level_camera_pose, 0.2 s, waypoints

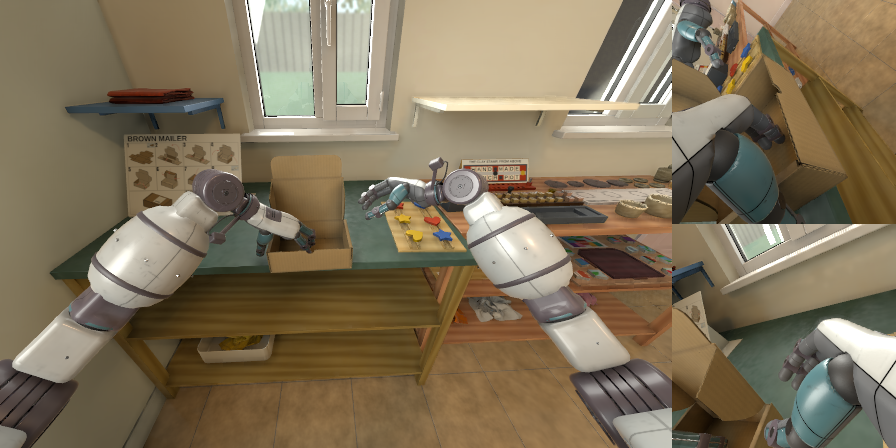R 94 322 596, -83 56 -9, -12 -2 99, 53, tips 21 22 153, 30 96 154, 6 95 154. L -146 418 522, -8 94 34, -99 -2 -16, 115, tips 21 10 153, 30 -123 155, 6 -126 154. Base. Head -3 33. Camera 444, 0 54 84, 100 0 0
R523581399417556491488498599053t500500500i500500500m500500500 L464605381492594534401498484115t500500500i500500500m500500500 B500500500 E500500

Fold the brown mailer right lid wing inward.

R529579381437576483460488591067t500492500i500506500m500507500 L463596381491594533401495486107t500499500i506512502 E500501
